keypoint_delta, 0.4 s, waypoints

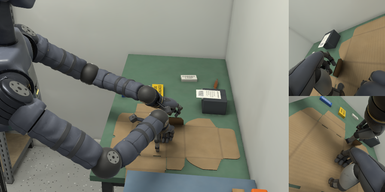R 78 967 1261, 1 100 0, 24 0 97, 47, tips 15 16 124, 21 78 125, 4 78 125, -12 77 122, -27 79 110. L 129 924 1379, 8 98 18, -78 17 -60, 34, tips 15 -11 112, 17 -78 112, 6 -43 74, -10 -40 66, -21 -39 60. Base. Camera 1785, 1 50 86, 100 -2 0

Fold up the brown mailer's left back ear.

R499524499502499512494501481t500510499i499496500m500498500r500500500 L527545494452489454449517472t500500500i498498502m500500500r500500500l500500500 B500500501
